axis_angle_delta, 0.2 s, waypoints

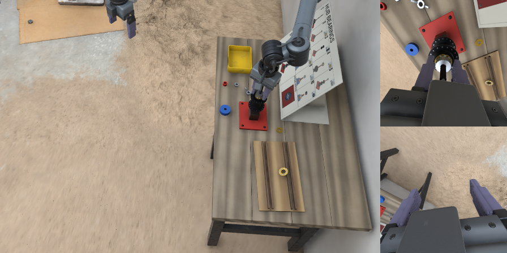R 579 -93 1096, 0 0 -100, 0 -100 0, 94. L 362 405 978, 0 0 -100, -11 99 0, 35. Base. Camera 1227 813 2153, -41 -35 -84, -70 72 5

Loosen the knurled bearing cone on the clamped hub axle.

right position: 0.0 0.0 0.0
left rotation: 0.04 -0.01 -1.00 0.1; gripper: 0.0
base: 0.0 0.0 0.0
